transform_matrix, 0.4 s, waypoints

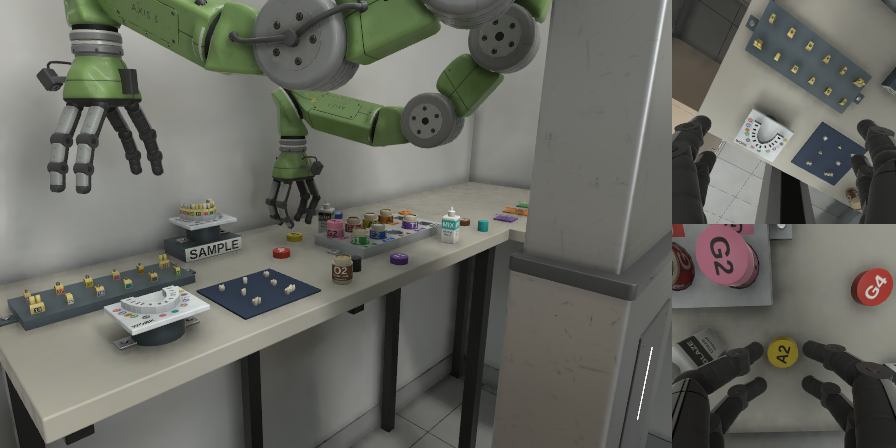R 524 -67 50, 0 0 -100, 0 100 0, 34, tips 19 -25 147, 18 25 147, -18 25 147, -18 -25 146. L 402 352 207, 0 0 -100, 52 -85 0, 126, tips 18 74 147, 18 -74 147, -18 -74 147, -18 74 147. Base. Camera -251 579 304, 68 -69 -26, -71 -71 1
right matrix: -1.000 0.002 0.002 0.524 0.002 1.000 -0.001 -0.067 -0.002 -0.001 -1.000 0.050; gripper: 0.034; thumb: 0.019 -0.025 0.147; index: 0.018 0.025 0.147; middle: -0.018 0.025 0.147; ring: -0.018 -0.025 0.146
left matrix: 0.853 0.522 -0.005 0.402 0.522 -0.853 -0.004 0.352 -0.006 0.001 -1.000 0.207; gripper: 0.126; thumb: 0.018 0.074 0.147; index: 0.018 -0.074 0.147; middle: -0.018 -0.074 0.147; ring: -0.018 0.074 0.147
base: 0.000 0.000 0.000

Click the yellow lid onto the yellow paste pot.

right matrix: -1.000 0.002 0.001 0.524 0.002 1.000 -0.001 -0.069 -0.001 -0.001 -1.000 0.028; ring: -0.018 -0.025 0.147
left matrix: 0.853 0.522 -0.005 0.403 0.522 -0.853 -0.003 0.352 -0.006 0.000 -1.000 0.207
